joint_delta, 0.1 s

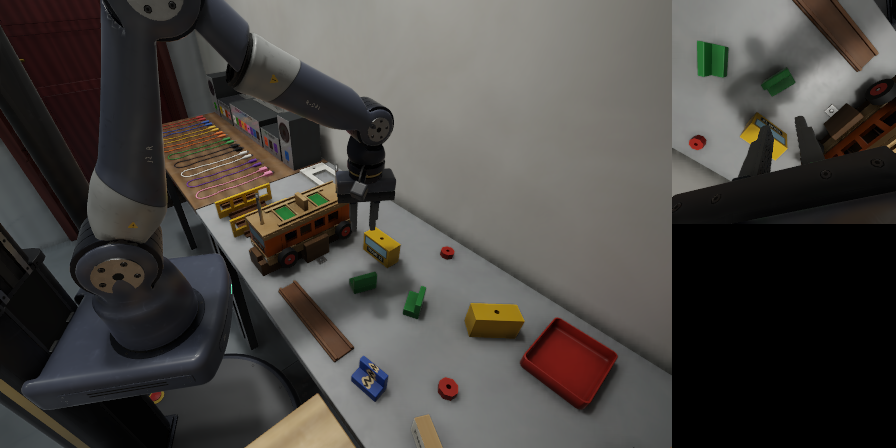R joints -15 30 91 0 59 108, 475 109 162, 0 0 -100, -100 7 0, 28. Torso joints 457. Base. Camera 337 -426 594, 12 78 -62, 99 -16 -2

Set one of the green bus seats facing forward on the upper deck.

R560550455500495530500 B500500500
